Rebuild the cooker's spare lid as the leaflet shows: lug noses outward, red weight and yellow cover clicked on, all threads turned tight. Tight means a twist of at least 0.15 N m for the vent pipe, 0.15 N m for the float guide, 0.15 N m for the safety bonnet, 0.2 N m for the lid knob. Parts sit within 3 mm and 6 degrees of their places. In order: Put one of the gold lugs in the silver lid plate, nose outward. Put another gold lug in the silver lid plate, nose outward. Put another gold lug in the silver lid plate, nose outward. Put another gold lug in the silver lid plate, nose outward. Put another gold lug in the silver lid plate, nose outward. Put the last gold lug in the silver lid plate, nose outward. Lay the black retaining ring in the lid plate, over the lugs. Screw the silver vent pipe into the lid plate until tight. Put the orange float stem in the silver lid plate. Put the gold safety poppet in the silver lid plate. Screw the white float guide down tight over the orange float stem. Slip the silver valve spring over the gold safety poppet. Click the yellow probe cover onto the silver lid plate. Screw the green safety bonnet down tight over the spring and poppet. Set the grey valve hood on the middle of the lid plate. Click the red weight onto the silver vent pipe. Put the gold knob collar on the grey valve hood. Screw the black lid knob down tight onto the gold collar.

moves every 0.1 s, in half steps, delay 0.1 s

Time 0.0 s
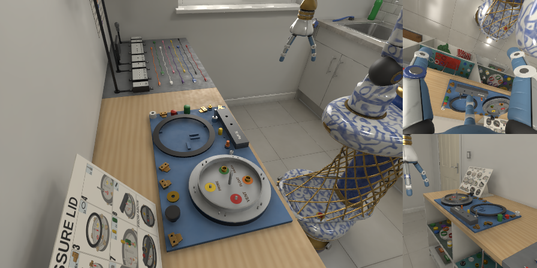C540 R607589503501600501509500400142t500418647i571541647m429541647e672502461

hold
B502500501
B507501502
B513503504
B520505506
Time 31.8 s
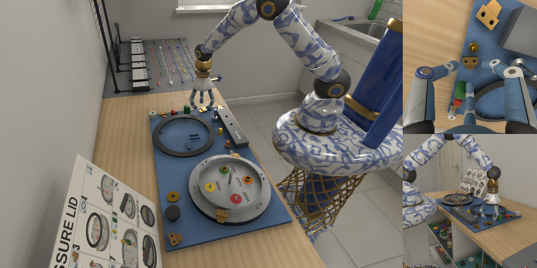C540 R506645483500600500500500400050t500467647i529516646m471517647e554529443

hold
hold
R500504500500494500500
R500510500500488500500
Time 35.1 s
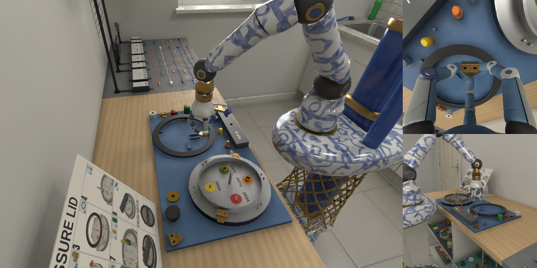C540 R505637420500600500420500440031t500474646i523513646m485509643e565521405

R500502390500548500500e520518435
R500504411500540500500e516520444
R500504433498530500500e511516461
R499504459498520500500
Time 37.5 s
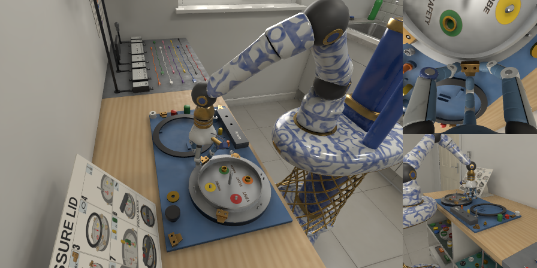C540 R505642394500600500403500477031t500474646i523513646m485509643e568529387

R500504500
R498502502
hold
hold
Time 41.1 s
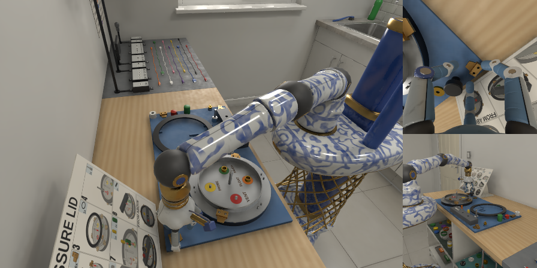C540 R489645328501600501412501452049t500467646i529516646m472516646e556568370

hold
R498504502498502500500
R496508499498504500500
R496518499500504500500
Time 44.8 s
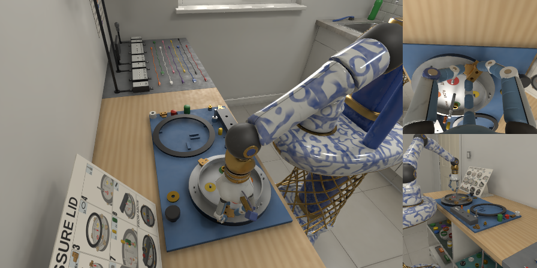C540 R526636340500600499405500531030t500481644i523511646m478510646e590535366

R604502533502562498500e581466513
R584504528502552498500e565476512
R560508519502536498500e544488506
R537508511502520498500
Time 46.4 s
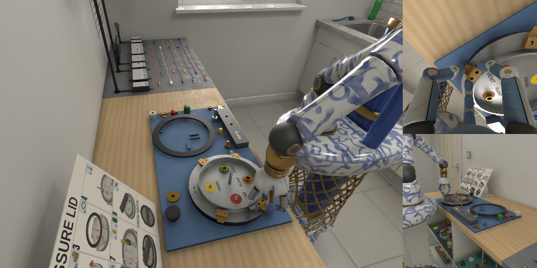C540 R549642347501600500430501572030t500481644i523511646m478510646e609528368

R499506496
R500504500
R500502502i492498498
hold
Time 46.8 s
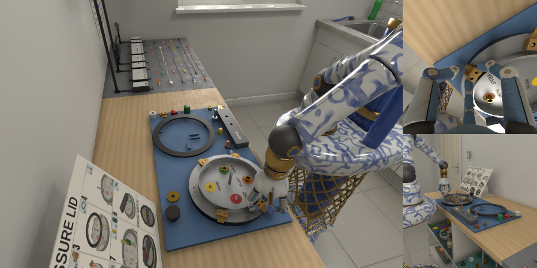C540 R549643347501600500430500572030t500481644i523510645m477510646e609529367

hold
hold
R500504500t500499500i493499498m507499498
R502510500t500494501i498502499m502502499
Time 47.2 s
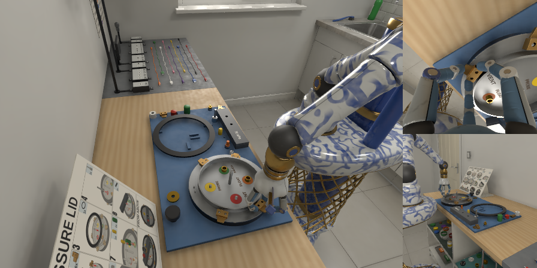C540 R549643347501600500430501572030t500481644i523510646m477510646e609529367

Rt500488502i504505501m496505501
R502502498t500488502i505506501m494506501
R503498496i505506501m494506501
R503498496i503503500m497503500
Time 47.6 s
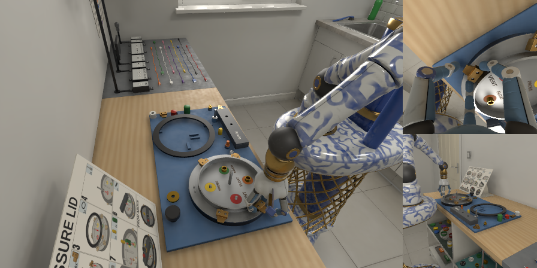C540 R550645347501600500430501572042t500470646i526514646m474514646e609529366

R502496498
R502492498
R500478500
R500466502
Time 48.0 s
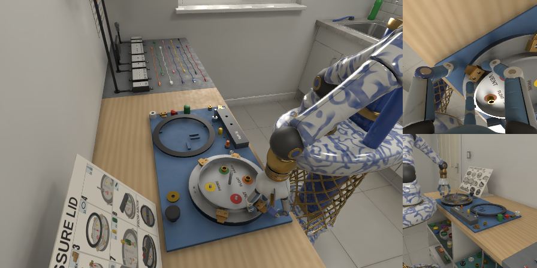C540 R550643346501600500430501572050t500467647i528517646m471517646e609529367

R500464510
R500470522
R496476542
R497480562e502474531
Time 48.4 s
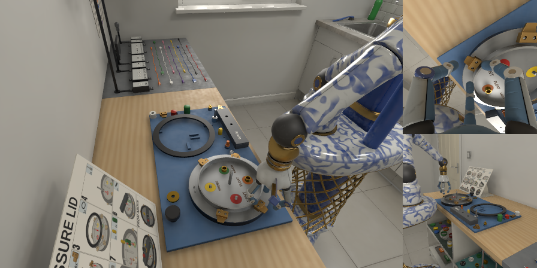C540 R550636350501600500430501572050t500467647i529517646m471517646e611524371

R496484589
R496488607
R494490621502498500500
R493494627
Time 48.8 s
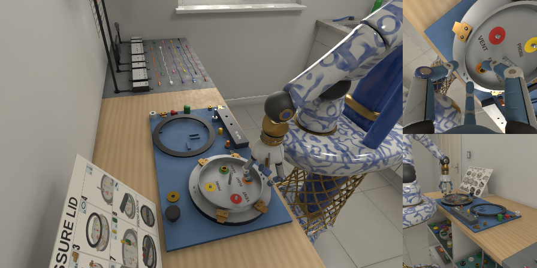C540 R549633366501600499430501572050t500467647i529517646m471517646e609517380

R494496631502500500500e476470554
R494498631e474476552
R494500629e470480551
R494502631e467486549
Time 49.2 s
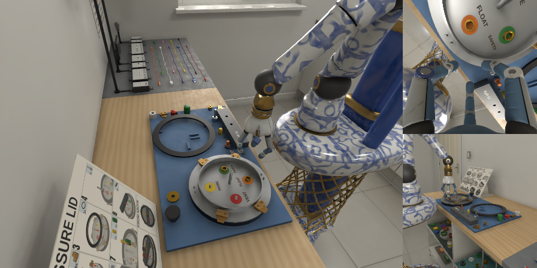C540 R548632397500600499430501571050t500467647i529517646m471517646e604510393

R494504631e461490544
R494506631e456496539
R492508631e451502536
R492510631e443508534
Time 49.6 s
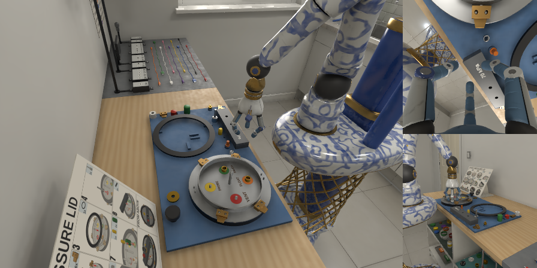C540 R547633425501600499430501571050t500467647i529517646m471517646e596507404

R492510633504498501500e437512535
R492512633e432516540
R492514633e426522547
R494514631e427528554
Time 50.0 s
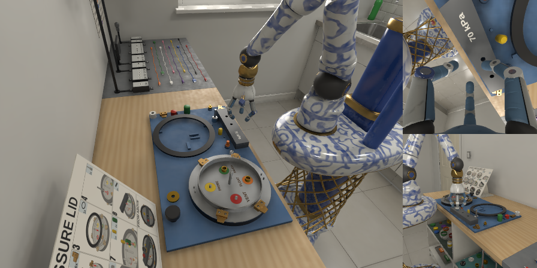C540 R546635453501600499429501571050t500467647i529517646m471517646e582509413

R495514627e432530559
R495514617e440532562
R494514599e453530556
R496514579e465526546
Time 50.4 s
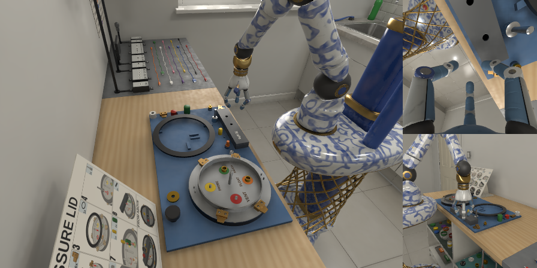C540 R545638479501600499429501571050t500467647i529517646m471517646e568515426

R496510552e478518532
R498506530e487510518
R499504514
hold
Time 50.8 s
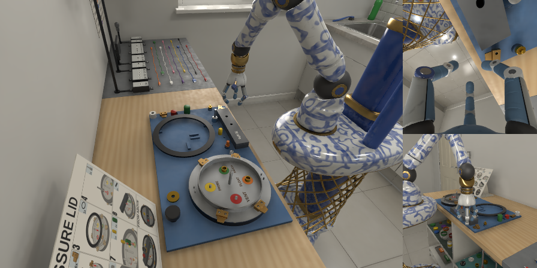C540 R544640488501600499429501571050t500467647i529517646m471517646e562520434

R500500500
hold
hold
R502504498
R506510499
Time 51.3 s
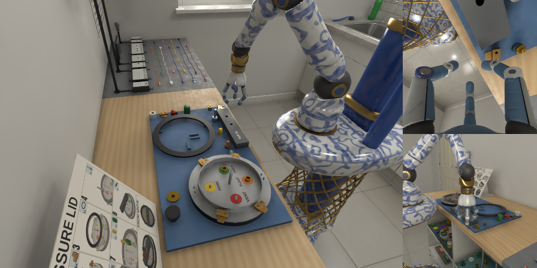C540 R544641489501600500429501571050t500467647i529517646m471517646e562520434

R504520499
R502528498
R500530500
R500528500
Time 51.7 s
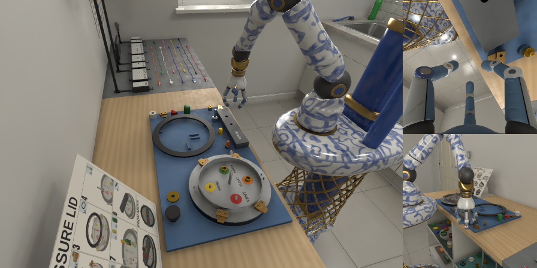C540 R545646489501600500429501571050t500467647i529517646m471517646e560522436

R500524500
R500518500
R494510501
R487502502
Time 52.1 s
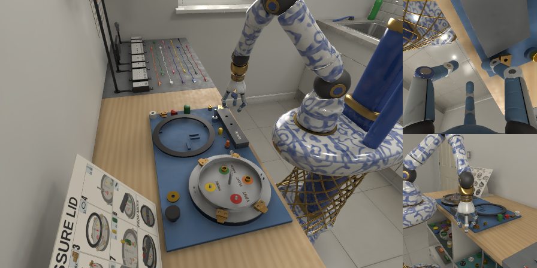C540 R545650489501600500429501571050t500467647i529517646m471517646e557524438

R479500502
R475500502
R478498500
R484500501
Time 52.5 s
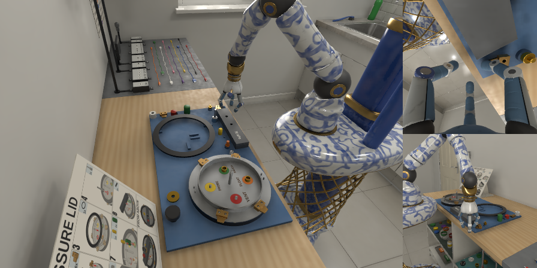C540 R541651489501600500429501571050t500467647i528516646m471517646e556526438

R487500502
R491500502
R498496500500500502500
R502492498
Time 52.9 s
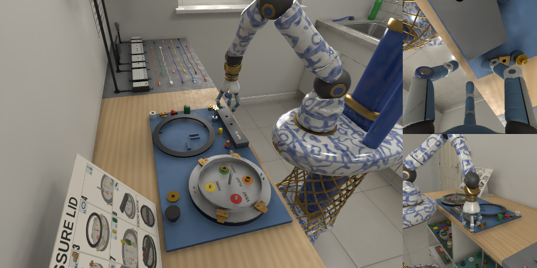C540 R538651489501600500429501570050t500467647i528516646m471517646e554527437

R504486499
R500480500
R494478501500492500500
R486480499500482500500
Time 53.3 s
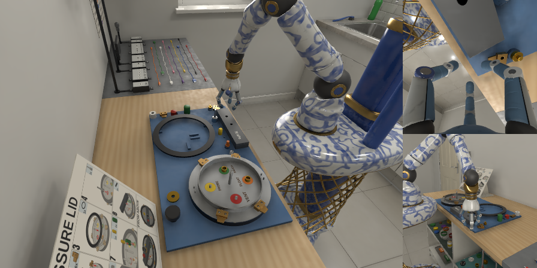C540 R539648489500600500429500571050t500467647i528517646m471517646e556525437

R474484499500466500500
R464488497500450500500e497502495
R458492498502444500500
R458496498502446500500
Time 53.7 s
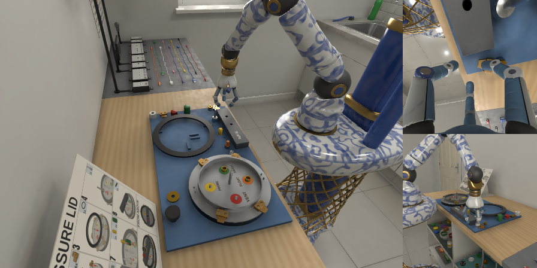C540 R534644489500600500414500551050t500467647i528517646m471517646e557524436

R470500498500460500500
R482502499500474500500
R492502501500488500500
hold
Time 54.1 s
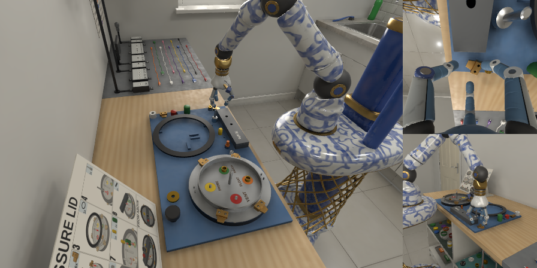C540 R527644489500600500402500521050t500467647i528517646m471517646e556525437

R500500500
hold
hold
hold
R498504500500488500500
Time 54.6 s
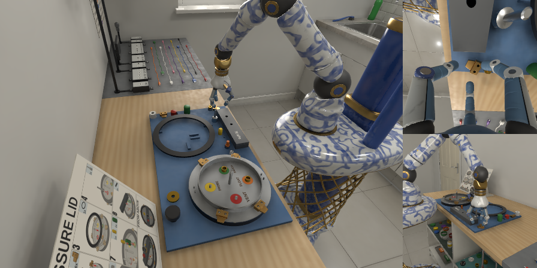C540 R526644489500600500402500521050t500467647i528517646m471517646e556525437

R496510499500480500500
R496518499500484500500
R498524500
R500526500
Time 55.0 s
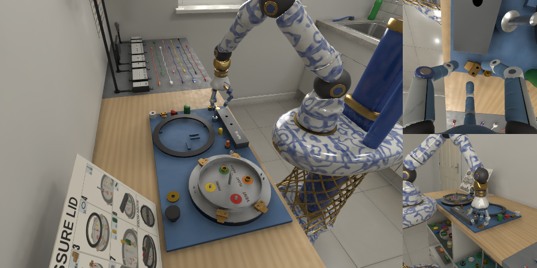C540 R526647489500600500401500512050t500467647i528517646m471517646e555526438

R500522500
hold
R500502500
hold
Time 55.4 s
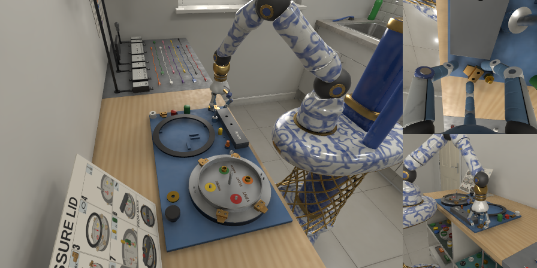C540 R526651489501600500401501511050t500467647i528517646m471517646e553528440

hold
Rt500505500i496497500m504497500
Rt500511500i491495500m509494500
Rt500503499i497498499m503498499
Rt500507498i492496498m508496498
Rt500505498i492496497m508496497
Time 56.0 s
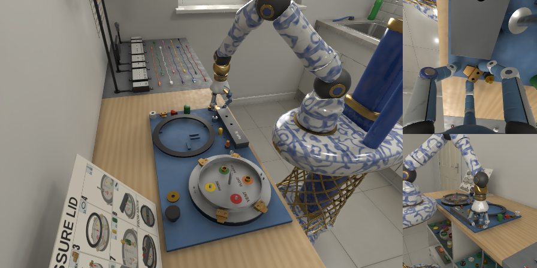C540 R526651489501600500401501511039t500473647i524514647m476513647e553528440

hold
hold
Ri493498498
hold
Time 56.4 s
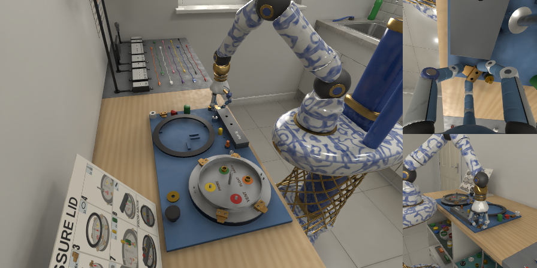C540 R526651489500600500401500511032t500478645i523511646m477510646e553528440

hold
hold
hold
R500494500
R500482500
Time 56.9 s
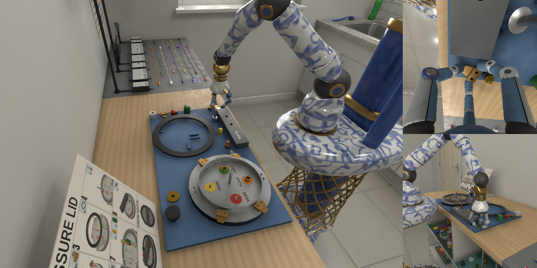C540 R526651489500600500401500511032t500479645i523511646m477510646e553528440

R500470500
R500464500
R503462494
R505464487
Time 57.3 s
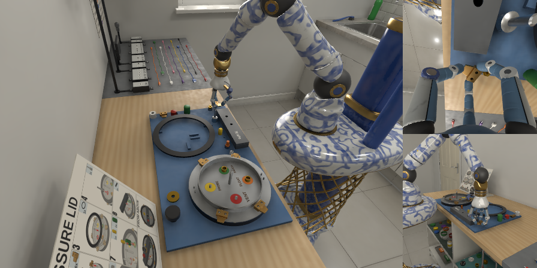C540 R526645489500600500401500511032t500479645i523511646m477510646e556526438

R510468469500498500500
R516470448500494500500
R522474427500492500500
R528478405498492500500e550464448
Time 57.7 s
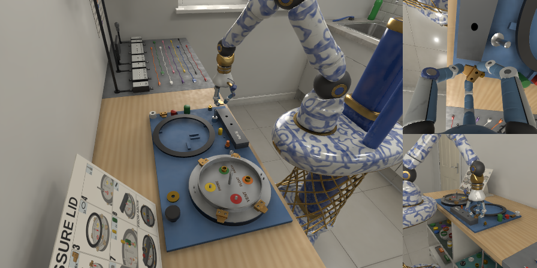C540 R528637480500600500400500508032t500479645i523511646m477510646e563519433

R533484390498490498500
R536488381500488498500
R537490377500488498500
R537494375498488498500
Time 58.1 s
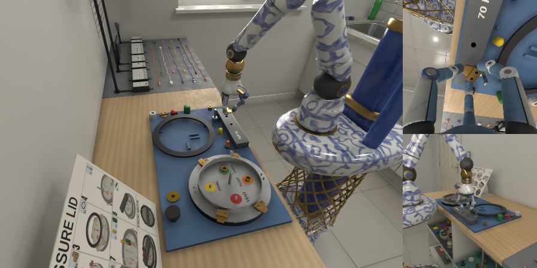C540 R534634460500600501400500502032t500479645i523511646m477510646e576511422

R537498375498488500500
R537500375498488500500
R539502377498488498500
R537502377498488498500
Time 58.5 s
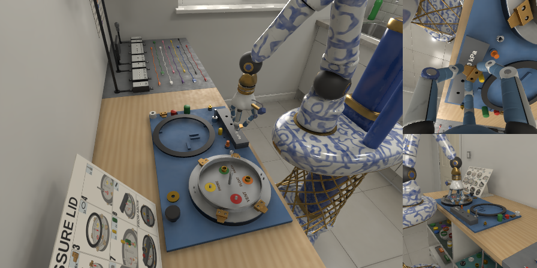C540 R543634429499600501400499492032t500479645i523511646m477510646e590506416

R537504377498488500500e534498472
R537506375496488499500e527502464
R537506377496490497500
R534506382498490498500
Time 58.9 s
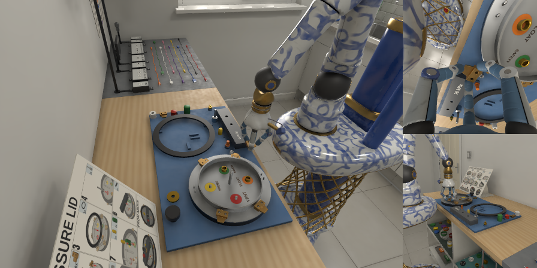C540 R551635402500600501401500483032t500479645i523511646m477510646e597505410

R531506398498490500500
R526506415498492500500
R518508438498494500500
R510508459496496499500
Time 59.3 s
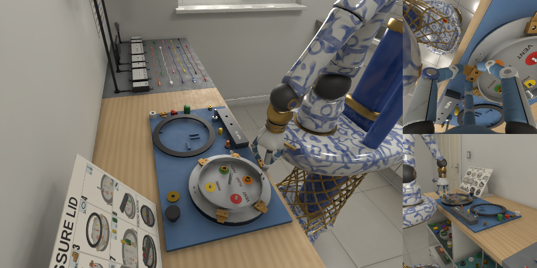C540 R557637382500600501403500477032t500479645i523511646m477510646e601507401

R506506479
hold
hold
hold
